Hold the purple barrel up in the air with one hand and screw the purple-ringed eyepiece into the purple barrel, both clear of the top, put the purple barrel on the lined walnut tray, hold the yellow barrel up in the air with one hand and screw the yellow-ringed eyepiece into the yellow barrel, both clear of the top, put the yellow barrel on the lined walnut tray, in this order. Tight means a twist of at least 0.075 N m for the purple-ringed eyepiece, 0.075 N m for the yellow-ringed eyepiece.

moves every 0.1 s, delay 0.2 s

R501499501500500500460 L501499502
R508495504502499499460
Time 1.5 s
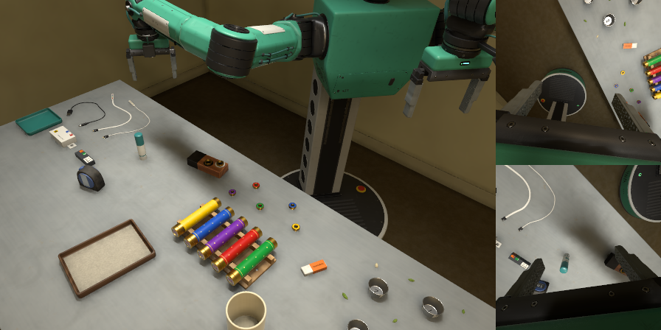C541 R431642516500600499599500515110e494588450 L597603411500600500401499485110e669564469

R518489509504498498460 L501499501
R529481514507498497460
R540475517510497496500
R546472517511497495500
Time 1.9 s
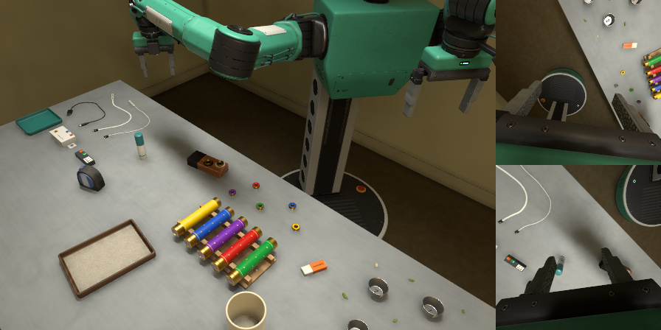C541 R436639519502600504599497516070e495588449 L596603411500600500401500485110e669564468

R547471517511498494500
R548471516510499493500
R548471513510499493500
R549471511510500493500
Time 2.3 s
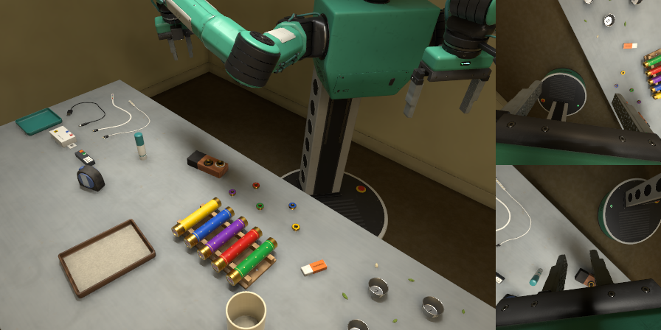C541 R455627526509598520597487519036e505590444 L597603411500600500401500485110e669564468

R550470509509502492500
R550470507509503492500
R550470504509504492500
R551471501508506492500e527507494
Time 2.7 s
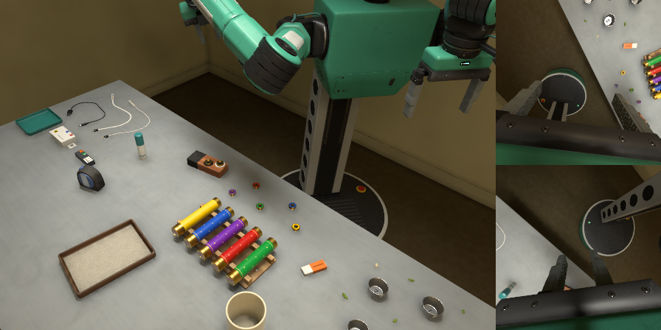C541 R477614530519592533596475515036e515592441 L597603411500600500401500485110e669564468

R550471498507507492500e528505495
R550472495506508492500
R550472492506509492500
R548474488505511492500
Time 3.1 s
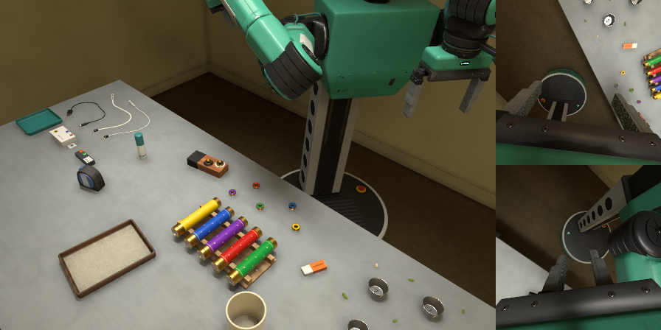C541 R498602529531585541593464504036e527594439 L597603411500600500401500485110e668563468

R547475484504513492500
R545477480504514493500e521511498
R543480477504514495500e516518497
R535484479502512496500e472538495
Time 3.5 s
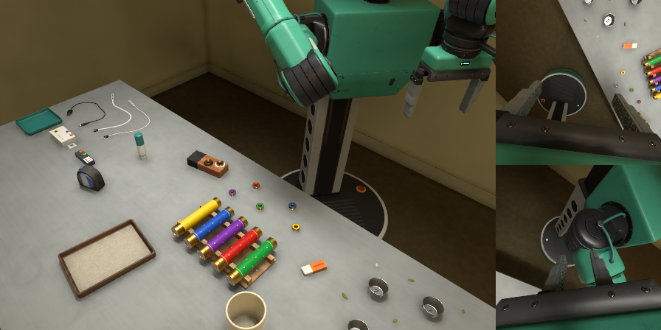C541 R519591522547578541588454486036e536597437 L596603411500600500401500485110e668564468

R523491482501510497500e434550499
R513495484500508498500e433543505
R512495486500507498500e448530509 L499499502
R516495486500508499500e460521510
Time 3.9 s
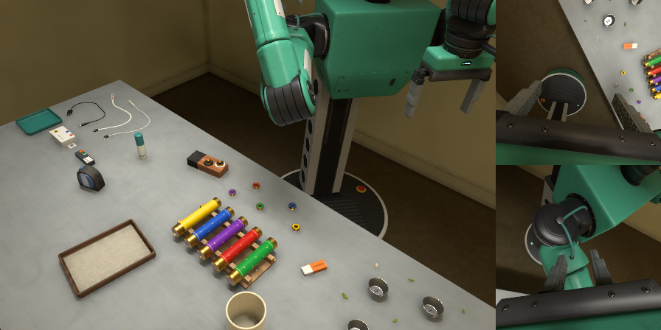C541 R532586513556575535582452470036e526610436 L597603411500600500401500485110e668563468

R520497478501510500500e450526517
R522500467501513502500e440527524
R516508458500514504500e434526533
R509516455499513507500e434519540
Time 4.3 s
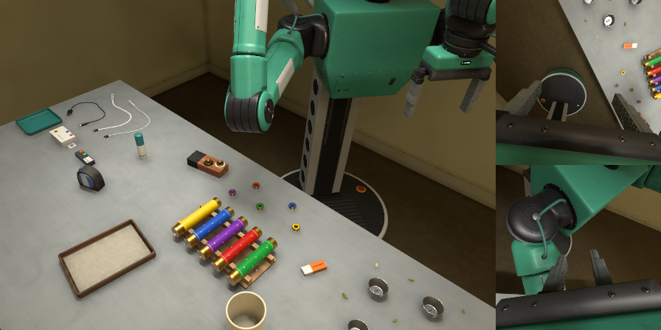C541 R539584504560575528578452459036e503621442 L597603411499600500401499485110e669563468

R500524457499510510500e434515547
R493532462499506512500e438507553
R485537468499502513500e443500557
R479539473499499514500e451493556
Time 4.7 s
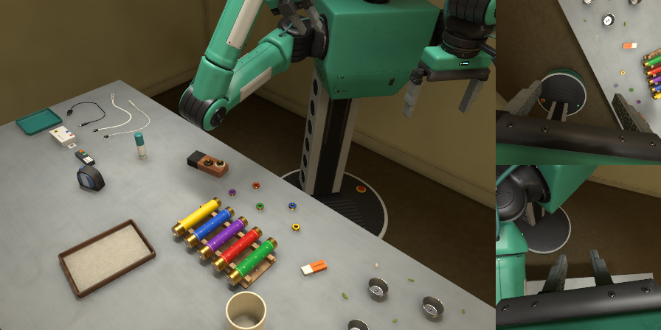C541 R542593485554582519576462447036e475629459 L596603411500600500401500485110e668564469

R476541478499496514500e459487554
R474541482499494514500e466484550
R473540486499493513500e475483543
R473540488499492512500e481485537
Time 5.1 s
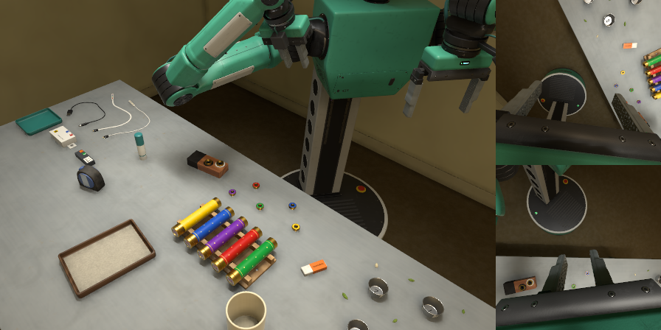C541 R533611473535591521584479451036e453626483 L596603411500600500401500485110e669563469

R473540489499490512500e485489530
R472540490499490511500e490490525
R472541491499489511500
R472541491498489510500
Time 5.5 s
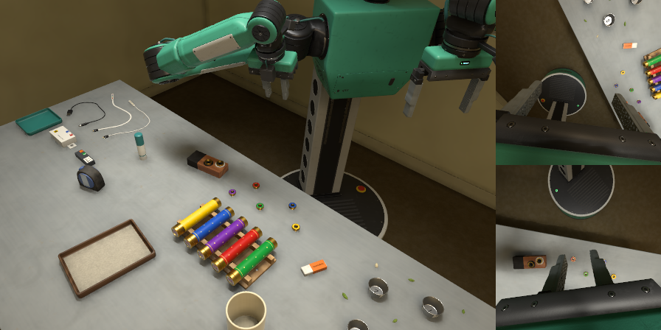C541 R520629468515596524593494463036e444620499 L597603411500600500401500485110e669563468

R473542489497489508500
R473543488497488507500
R474544487496488506500
R475544485494489504500
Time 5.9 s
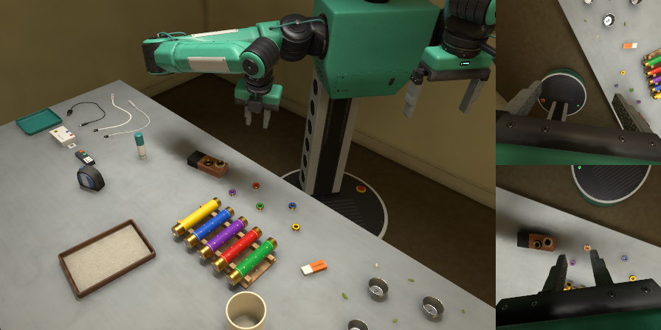C541 R508649463499597523598506479036e441618509 L596603411500600500401500485110e669563468

R477543483492490501500
R480543480491491498500
R484537479490493496500
R489529481491495495500
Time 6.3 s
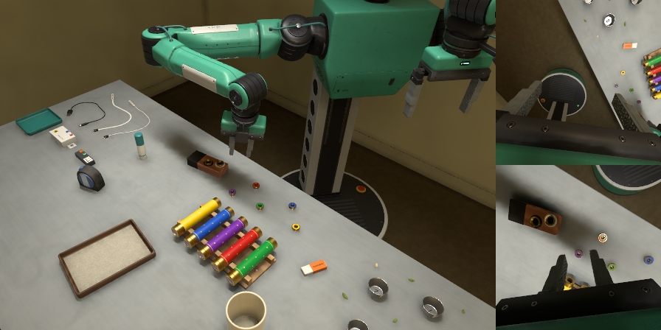C541 R497669455492599513599509495036e439615517 L597603411500600500401500485110e669563468

R494519485492497495500
R497511489494498496500
R500505495
R501501499499500499500
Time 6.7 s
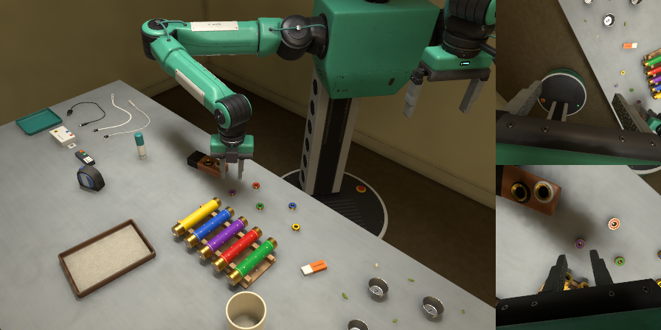C541 R492681447498600502600502501036e439612521 L596603411500600500401500485110e669563468

hold
hold
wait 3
R502498502
hold
